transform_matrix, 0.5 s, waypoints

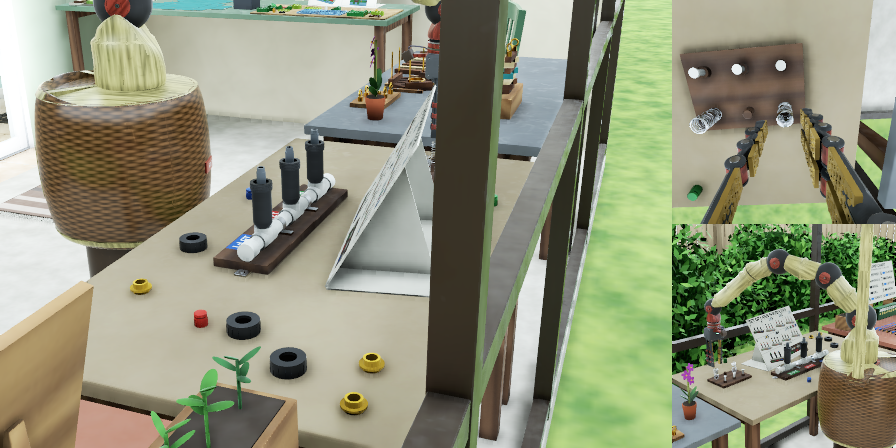R 743 87 108, 0 0 -100, 28 96 0, 41. Base. Camera 651 -1793 633, -8 92 -38, 100 8 -1
matrix: -0.961 0.277 -0.001 0.743 0.277 0.961 -0.001 0.087 0.001 -0.001 -1.000 0.108; gripper: 0.041
base: 0.000 0.000 0.000

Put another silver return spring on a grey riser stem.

matrix: -0.961 0.277 -0.001 0.742 0.277 0.961 0.000 0.088 0.001 0.000 -1.000 0.076
